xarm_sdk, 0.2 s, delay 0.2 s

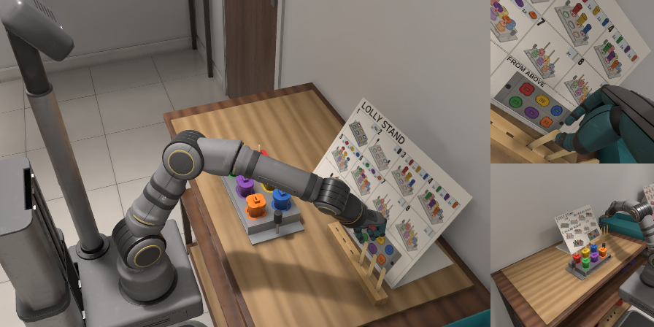R 569 -174 141, 6 -1 -100, 99 -14 6, 7, tips 13 26 105, 13 53 105, 6 37 62. Base. Camera 49 -765 1046, 25 70 -67, 94 -34 0
arm.set_servo_cartesian([569.0, -174.0, 140.9, 176.7, -0.1, 82.2])
arm.set_gripper_position(70)
arm.move_thumb(12.6, 25.6, 104.5)
arm.move_index(12.7, 53.0, 105.5)
arm.move_middle(5.6, 36.6, 62.2)
base.move(0.0, 0.0, 0.0)

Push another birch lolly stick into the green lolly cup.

arm.set_servo_cartesian([569.1, -174.1, 117.3, 176.7, -0.1, 82.1])
arm.set_gripper_position(3)
arm.move_thumb(12.7, 33.1, 104.5)
arm.move_index(13.3, 45.5, 105.5)
arm.move_middle(5.5, 36.6, 61.7)
base.move(0.0, -0.2, 0.0)
